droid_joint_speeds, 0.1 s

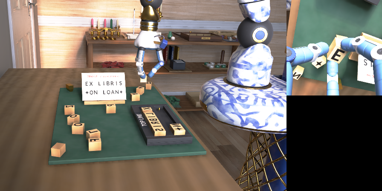R joints 13 13 -4 128 7 38 -14, 402 -86 111, 4 5 -100, 99 -15 4, 25, tips 0 -18 143, 20 7 145, -21 9 145. Torso joints 469. Base. Camera 624 927 377, -20 -93 -32, -98 20 5

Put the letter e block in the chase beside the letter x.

[0.07, 0.04, 0.32, 0.01, -0.03, 0.02, -1.12, 0.93, 0.000, 0.000, 0.000, 0.000, 0.000, 0.000, 0.000, 0.000, 0.000, 0.000, 0.000, 0.000, 0.00]
